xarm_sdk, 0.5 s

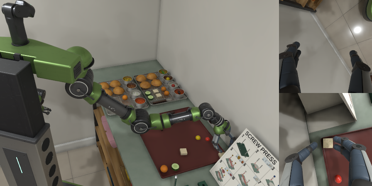R 256 -934 924, -33 -31 -89, -47 87 -13, 41, tips 0 -30 145, 12 29 147, -12 28 146. L 414 293 680, 37 7 -93, -93 11 -36, 126, tips 0 75 145, 12 -74 147, -12 -74 147. Base. Camera -820 -727 2002, 78 20 -59, 26 -96 3
right.set_servo_cartesian([256.3, -934.2, 923.7, -171.5, -25.8, -155.3])
right.set_gripper_position(279)
right.move_thumb(0.0, -29.9, 145.1)
right.move_index(11.5, 28.6, 146.7)
right.move_middle(-11.5, 28.4, 146.0)
left.set_servo_cartesian([414.0, 293.1, 679.6, -158.8, 6.1, -94.2])
left.set_gripper_position(850)
left.move_thumb(0.0, 75.2, 145.4)
left.move_index(11.5, -74.1, 146.5)
left.move_middle(-11.5, -74.1, 146.5)
base.move(0.0, 0.0, 0.0)

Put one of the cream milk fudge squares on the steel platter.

right.set_servo_cartesian([254.0, -929.9, 888.7, -179.8, -24.2, -152.3])
right.set_gripper_position(280)
right.move_thumb(0.0, -29.4, 145.2)
right.move_index(11.5, 28.8, 146.7)
right.move_middle(-11.5, 28.7, 146.1)
